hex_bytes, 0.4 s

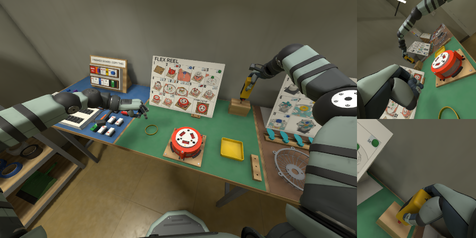R 364 338 561, -21 97 6, 29 0 96, 38, tips 13 14 105, 18 64 105, 3 65 105, -10 65 102. L -146 375 368, 41 91 9, -88 42 -19, 0, tips 17 -37 67, 15 -40 104, 5 -37 62, -9 -34 55. Base. Camera 521, 0 72 69, 100 0 0

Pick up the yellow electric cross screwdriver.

824805727800800800BE48379936FF7F46F77967FF7687CA7FE7B67E77FF7FC802800800800FFF800800800800800800800800800800800800800800800
